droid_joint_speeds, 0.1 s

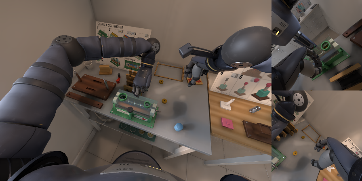R joints 113 55 -93 135 74 -89 83, 437 -180 241, -1 -1 -100, 100 -8 0, 36, tips 15 21 124, 24 73 125, 7 72 125, -10 40 66, -21 39 59. L joints 94 9 -102 75 125 -105 -130, 448 29 117, -1 0 -100, 96 -29 -1, 23, tips 16 -26 124, 25 -65 126, 6 -65 125, -10 -43 56, -22 -42 51. Torso joints 688. Base. Head 6 52. Camera 124 8 542, 61 7 -79, 11 -99 0

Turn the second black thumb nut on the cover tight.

[0.01, 0.02, 0.01, 0.01, 0.01, 0.00, -0.01, 0.62, 0.000, 0.000, 0.000, 0.000, 0.000, 0.000, 0.000, 0.000, 0.000, 0.000, 0.000, 0.000, 0.000, 0.000, 0.000, 0.03, 0.52, -0.02, 0.33, 0.42, 0.97, 1.47, 0.67, -0.001, 0.012, -0.001, -0.001, -0.035, -0.005, 0.000, -0.017, -0.001, -0.004, 0.005, 0.014, 0.000, 0.000, 0.000, -0.003, 0.000, 0.000, 0.00, 0.00, 0.00]
